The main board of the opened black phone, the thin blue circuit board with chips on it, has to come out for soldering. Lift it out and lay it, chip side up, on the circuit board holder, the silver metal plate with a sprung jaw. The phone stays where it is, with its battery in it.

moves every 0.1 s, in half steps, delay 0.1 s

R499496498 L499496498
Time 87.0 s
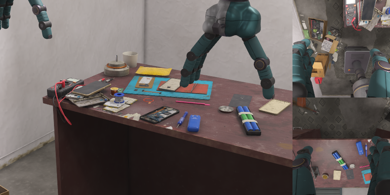C520 R561599563500600500413500549202t500381732i537616735m500616735r463616735e511450484 L392581651499600500587500450202t500620732i537383734m500383734r463383734e347431569

R499496498i500504499r500504499
Ri500517493r500517493
Ri500528487r500528487
Ri500537478r500537478
hold
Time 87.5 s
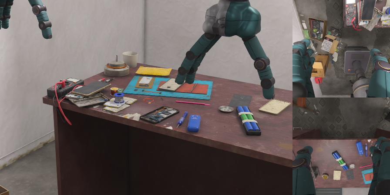C520 R561599563500600500413500549202t500381732i537637726m500616735r463637726e511450484 L392581651499600500587500450202t500620732i537383734m500383734r463383734e347431569

Ri500520485r500520485
Ri500511491r500511491
hold
Rt500501500
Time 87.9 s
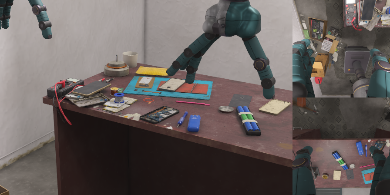C520 R561599563500600500413500549202t500380732i537662708m500616735r463662708e511450484 L392581651499600500587500450202t500620732i537383734m500383734r463383734e347431569

R493500504500494500500t500506500m500494500 L496498499
R485506513500484500500t500512500m500489500
R473514524500474500500t500511500m500489500 L493498502
R465520535500470498500t500510499m500489499 L491496502
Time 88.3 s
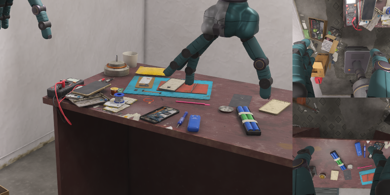C520 R560600565499600500410500543191t500389732i537664707m500608735r463664707e511451484 L391581651499600500587500450202t500620732i537383734m500383734r463383734e347431569

R455526542500470498500t500507500m500489500 L489496503
R449528549500470500500t500506500m500489500 L486496505
R445530555500468500500t500506500m500488500 L486498507
R445532555500466500500t500507500m500489500 L486498507
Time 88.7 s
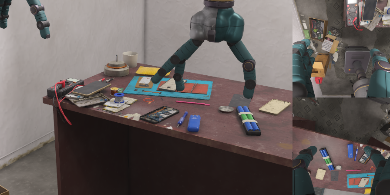C520 R551605574499600499402500522169t500398732i537664707m500595735r463664707e510455490 L389581653499600500587500450202t500620732i537383734m500383734r463383734e346431569

R444534552502466499500t500508500m500489500 L486498505
R446532553502466499500t500508500m500488500 L486496505
R444532552502466499500t500508500m500488500 L486494505
R446532553502464499500t500508499m500488500 L486494505
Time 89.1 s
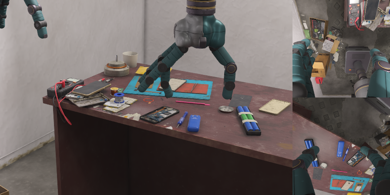C520 R540613585500600499400500497146t500406733i537664707m500580735r463664707e508461498 L387581654499600500587500450202t500620732i537383734m500383734r463383734e345432570

R445534555502464500500t500509499m500488500 L486496505
R445532555502466500500t500509500m500488500 L486498505
R446534553502466500500t500510500m500488500 L486498505
R446532553504466499500t500510500m500488500 L486498505
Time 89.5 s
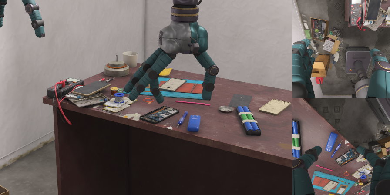C520 R530620596500600498404499472122t500416732i537664707m500566735r463664707e505469506 L384581656500600500587500450202t500620732i537383734m500383734r463383734e344432570

R446532553504466499500t500511500m500488500 L487496503
R448532551502468499500t500510500m500488500 L489496503
R451530548502470500500t500510500m500488493 L489496503
R457524541502470500500t500511500m500488485 L491496504
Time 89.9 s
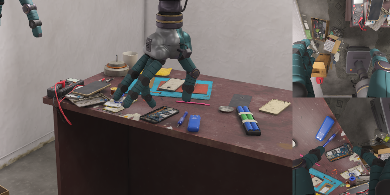C520 R519627607500600498413499450097t500427732i537664707m500552735r463664707e501478514 L382581657500600500587500450202t500620732i537383734m500383734r463383734e343432571

R471518528502472499500t500512500m500489480 L494496501
R476512521504474499500t500512500m500489483 L496494499
R486506513504482499500t500512500m500496490
R495500505t500512496m500497495
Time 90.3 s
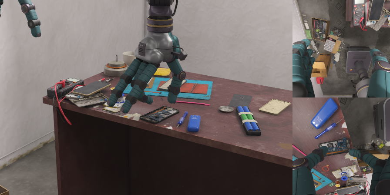C520 R513631613500600499425499434068t500440732i537664707m500536713r463664707e498484520 L380581658500600500587500450202t500620732i537383734m500383734r463383734e342432571

R500496498502498500500t500512490m500498499
Rt500512484
R501496496t500512480
Rt500510485
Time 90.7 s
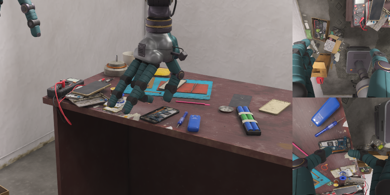C520 R512632614500600500427500432050t500456721i537664707m500534711r463664707e498485520 L380581658499600500587500451202t500620732i537383734m500383734r463383734e342432571

Rt500507499i500497503m500493497r500497503
R499496496t500495505i500501500m500500499r500501500 L501494496
R499494494t500498499m500501500
Rt500500495i500501499r500501499 L501494494
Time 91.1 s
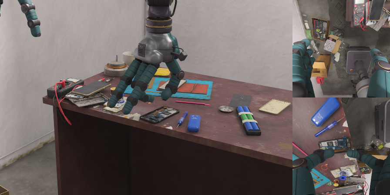C520 R512632614500600500426500432041t500461714i537664707m500530709r463664707e498485520 L381581658499600500587500450202t500620732i537383734m500383734r463383734e342432571

Rt500503494
Rt500503499i500498501m500493498r500498501
Rt500499499i500502498m500501500r500502498
R500498498t500501500i500505496r500505496
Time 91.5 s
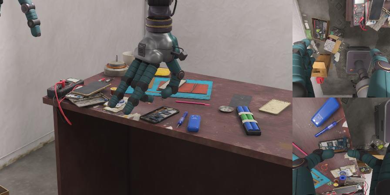C520 R512631613500600500426500432038t500464708i537659711m500530710r463659711e498484519 L381581657499600500587500450202t500620732i537383734m500383734r463383734e342432571

R501510496i500504496m500504501r500504496
R501526494i500504496r500504496
R501544494
R501552494
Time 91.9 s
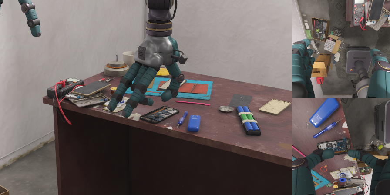C520 R513635613500600499426499432041t500464708i537663707m500533710r463663707e498486520 L381581657499600500587500450202t500620732i537383734m500383734r463383734e342432571

R499552496
R499542498
R496526501
R498512501502498499500
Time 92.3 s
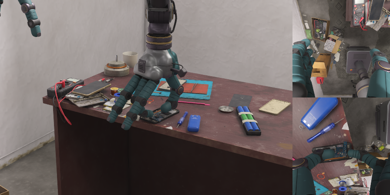C520 R513645613500600499426499432041t500464708i537664707m500533710r463664707e498494522 L381581657499600500587500450202t500620732i537383734m500383734r463383734e342432571

R496504499
hold
hold
hold
